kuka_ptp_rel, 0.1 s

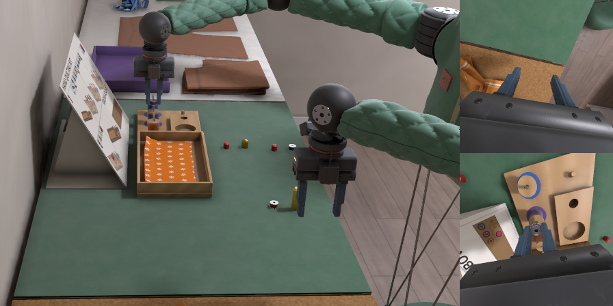R joints 93 53 -96 90 92 -86 -47, 856 -384 90, 0 0 -100, -99 12 0, 19. L joints 100 73 -92 118 -85 94 -52, 649 429 182, 0 0 -100, -99 11 0, 59. Torso joints 571. Camera 1134 1622 891, -22 -88 -43, -97 22 6

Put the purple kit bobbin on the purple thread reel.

R: PTP_REL {A1 -0.13, A2 -0.03, A3 -0.01, A4 -0.07, A5 -0.07, A6 0.11, A7 -0.03}
R: GRIP(13.4)
